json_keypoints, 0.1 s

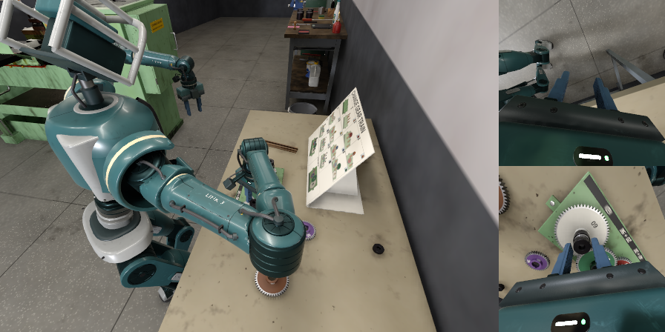R 295 -279 84, -1 1 -100, -16 99 1, 36. L 419 292 132, 0 0 -100, 100 0 0, 46. Base. Camera -33 -674 687, 47 59 -66, 77 -64 -3
{"right": {"points": [295.3, -279.8, 204.3, 299.1, -306.7, 84.1, 290.3, -251.5, 84.5]}, "left": {"points": [418.9, 292.4, 251.9, 452.1, 292.2, 131.9, 385.6, 292.4, 131.9]}, "base": [0.0, 0.0, 0.000]}

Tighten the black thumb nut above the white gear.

{"right": {"points": [294.9, -279.9, 203.0, 310.9, -301.6, 82.8, 278.0, -256.5, 83.2]}, "left": {"points": [419.0, 292.4, 252.2, 452.2, 292.1, 132.2, 385.7, 292.3, 132.2]}, "base": [0.0, 0.2, 0.000]}
